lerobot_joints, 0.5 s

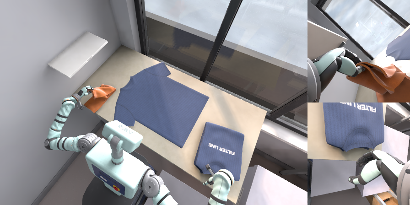R joints -57 80 94 115 158 -141 104, 272 -502 131, -50 34 -80, 55 -59 -59, 43, tips 13 12 104, 18 67 105, 3 67 105. L joints -29 57 64 123 106 -34 -5, 437 510 138, 70 -6 -71, -71 6 -70, 0, tips 14 -33 103, 19 -46 105, 7 -46 104. Torso joints 89. Base. Camera 140 -255 1151, 38 25 -89, 50 -87 -3
{"right_j1.pos": -57.1, "right_j2.pos": 79.8, "right_j3.pos": 93.9, "right_j4.pos": 114.8, "right_j5.pos": 157.7, "right_j6.pos": -141.0, "right_j7.pos": 103.6, "right_grip.pos": 53, "right_thumb_x.pos": 12.7, "right_thumb_y.pos": 11.6, "right_thumb_z.pos": 104.0, "right_index_x.pos": 17.8, "right_index_y.pos": 66.8, "right_index_z.pos": 105.1, "right_middle_x.pos": 3.3, "right_middle_y.pos": 66.7, "right_middle_z.pos": 105.2, "left_j1.pos": -28.9, "left_j2.pos": 57.2, "left_j3.pos": 64.2, "left_j4.pos": 123.0, "left_j5.pos": 105.8, "left_j6.pos": -34.2, "left_j7.pos": -5.0, "left_grip.pos": 0, "left_thumb_x.pos": 14.4, "left_thumb_y.pos": -33.4, "left_thumb_z.pos": 103.1, "left_index_x.pos": 18.6, "left_index_y.pos": -46.1, "left_index_z.pos": 104.7, "left_middle_x.pos": 7.4, "left_middle_y.pos": -45.8, "left_middle_z.pos": 104.4, "t1.pos": 89.0, "forward.pos": 0.0, "left.pos": 0.0, "turn_left.pos": 0.0}

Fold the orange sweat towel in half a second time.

{"right_j1.pos": -57.1, "right_j2.pos": 79.9, "right_j3.pos": 93.8, "right_j4.pos": 114.7, "right_j5.pos": 157.7, "right_j6.pos": -141.0, "right_j7.pos": 103.6, "right_grip.pos": 52, "right_thumb_x.pos": 12.8, "right_thumb_y.pos": 11.6, "right_thumb_z.pos": 104.0, "right_index_x.pos": 17.8, "right_index_y.pos": 66.8, "right_index_z.pos": 105.0, "right_middle_x.pos": 3.3, "right_middle_y.pos": 66.9, "right_middle_z.pos": 105.2, "left_j1.pos": -23.9, "left_j2.pos": 41.6, "left_j3.pos": 63.3, "left_j4.pos": 122.9, "left_j5.pos": 123.1, "left_j6.pos": -45.1, "left_j7.pos": -26.4, "left_grip.pos": 0, "left_thumb_x.pos": 18.5, "left_thumb_y.pos": -66.6, "left_thumb_z.pos": 82.2, "left_index_x.pos": 15.8, "left_index_y.pos": -22.6, "left_index_z.pos": 91.1, "left_middle_x.pos": 4.4, "left_middle_y.pos": -34.3, "left_middle_z.pos": 97.9, "t1.pos": 89.0, "forward.pos": 0.1, "left.pos": -0.2, "turn_left.pos": 0.0}
